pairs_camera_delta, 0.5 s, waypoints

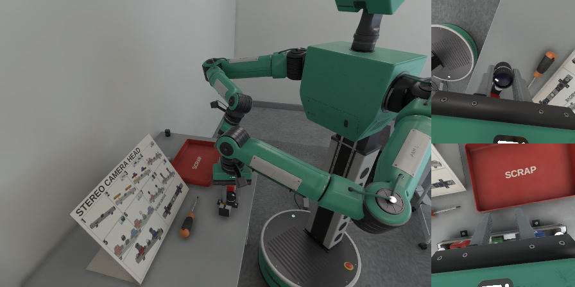R 11 -5 1051, -40 71 57, 25 -52 82, 40. L 48 172 774, 0 84 54, -100 1 -1, 30. Base. Camera 744, -1 -84 -54

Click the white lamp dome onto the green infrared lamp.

R: position x=-40 y=+6 z=+28 rotation rx=-0.1 ry=+0.1 rz=+0.1 | L: rotation rx=-0.1 ry=+0.8 rz=-0.2 grip=-10 | base forward=+0 left=+0 turn_left=+0.0
